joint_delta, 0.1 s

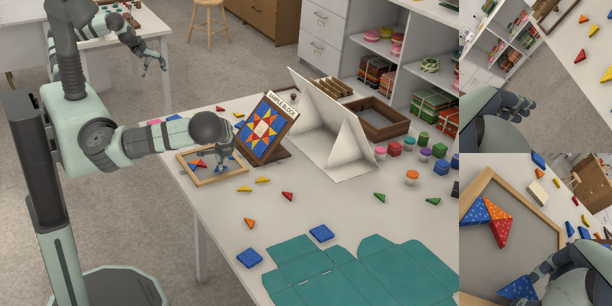R joints 118 37 40 109 16 -9 -84, 480 -110 888, 0 -1 -100, 41 91 -1, 10, tips 13 23 104, 13 55 105, 6 37 56, -8 35 50. L joints 164 77 39 118 78 5 -45, 441 400 1050, -1 0 -100, -99 -17 1, 81, tips 13 10 103, 18 -89 104, 3 -89 105, -11 -90 102. Torso joints 723. Base. Camera -160 -1357 1929, 39 72 -57, 88 -48 0

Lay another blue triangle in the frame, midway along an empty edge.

R503499491498491497502490t500505499i500496499m500500500r500500500 L502499501499502498500500 T499 B500500500
